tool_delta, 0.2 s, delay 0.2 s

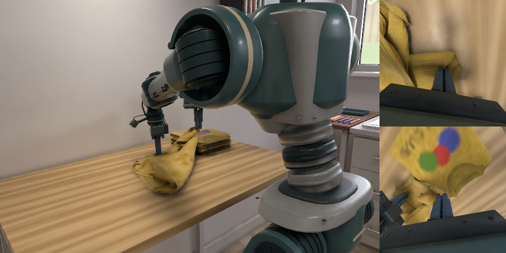R 28 271 1140, 0 100 0, 99 0 12, 2. L -130 370 1111, 4 100 1, -19 -1 98, 3. Base. Camera 1186, -1 23 97, 100 2 0

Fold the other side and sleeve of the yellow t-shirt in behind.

R500500500500500500501 L503497496500500504497 B500500500
